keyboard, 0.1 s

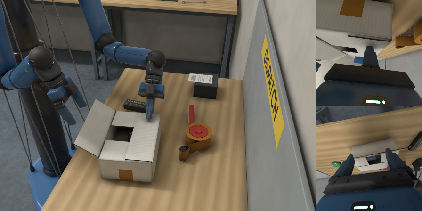R -288 650 841, 37 93 -6, 16 0 99, 92. L -36 714 904, -13 73 -67, 98 -1 -20, 0. Base. Camera 837, 0 59 81, 100 0 0

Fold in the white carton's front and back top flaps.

R> f1
